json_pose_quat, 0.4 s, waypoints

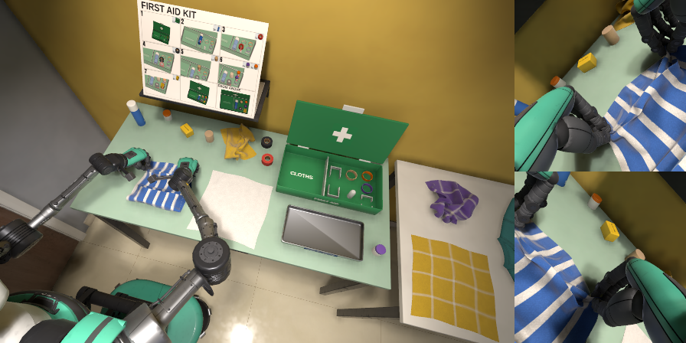R 643 -92 43, 9 3 -100, 94 31 10, 0, tips 16 45 122, 21 56 126, 4 53 125, -13 49 122, -27 51 109. L 632 82 45, 10 -3 -99, -95 31 -10, 0, tips 14 -38 126, 21 -47 125, 6 -48 126, -12 -47 121, -28 -88 110. Base. Camera 195 -456 1019, 48 7 -87, 23 -97 5
{"right": {"position": [0.643, -0.092, 0.043], "rotation": [0.028, 0.585, 0.809, 0.040], "gripper": 0.000, "thumb": [0.016, 0.045, 0.122], "index": [0.021, 0.056, 0.126], "middle": [0.004, 0.053, 0.125], "ring": [-0.013, 0.049, 0.122], "little": [-0.027, 0.051, 0.109]}, "left": {"position": [0.632, 0.082, 0.045], "rotation": [0.030, -0.587, 0.808, -0.041], "gripper": 0.000, "thumb": [0.014, -0.038, 0.126], "index": [0.021, -0.047, 0.125], "middle": [0.006, -0.048, 0.126], "ring": [-0.012, -0.047, 0.121], "little": [-0.028, -0.088, 0.110]}, "base": [0.000, 0.000, 0.000]}

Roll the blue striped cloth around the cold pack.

{"right": {"position": [0.648, -0.092, 0.033], "rotation": [0.018, 0.586, 0.810, 0.029], "thumb": [0.019, 0.066, 0.112], "index": [0.020, 0.040, 0.119], "middle": [0.004, 0.047, 0.121], "ring": [-0.013, 0.050, 0.122]}, "left": {"position": [0.637, 0.081, 0.036], "rotation": [0.023, -0.587, 0.809, -0.030], "thumb": [0.018, -0.071, 0.111], "index": [0.019, -0.033, 0.118], "middle": [0.005, -0.039, 0.121], "ring": [-0.013, -0.047, 0.121], "little": [-0.028, -0.089, 0.110]}}
